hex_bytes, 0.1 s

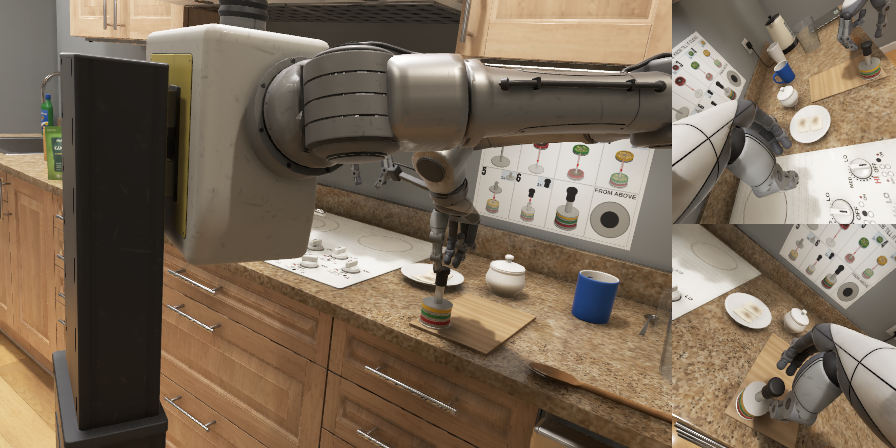R 234 295 961, -1 100 0, 64 0 77, 44, tips 14 21 134, 26 81 135, 7 81 135, -11 43 72. L 101 217 1314, 0 100 0, -96 0 27, 32, tips 15 -27 134, 25 -75 135, 7 -75 135, -12 -75 132. Base. Camera 424, 3 25 97, 99 -10 0

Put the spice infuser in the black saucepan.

7FA80D82F80080080094E800800800800800800800800800800800800800800800800800800B14800800800800800800800800800800800800800800800
